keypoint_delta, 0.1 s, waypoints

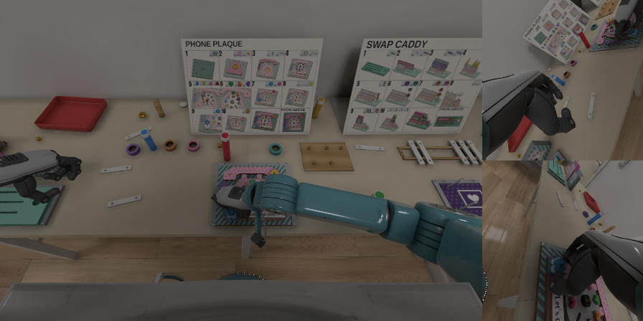R -26 584 209, -1 100 0, -87 -1 49, 18, tips 17 24 107, 17 70 108, 7 44 69. L -387 434 212, 0 100 0, -50 1 -87, 13, tips 17 -27 106, 18 -67 108, 6 -44 74. Base. Head 0 57. Camera 1387, 0 84 54, 100 0 0

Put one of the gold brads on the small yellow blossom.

R500499499504500500496500504t500500500i500500500m500499504 L502500502501500500501500500t500500500i500500500m500500500 B500500500 E500498
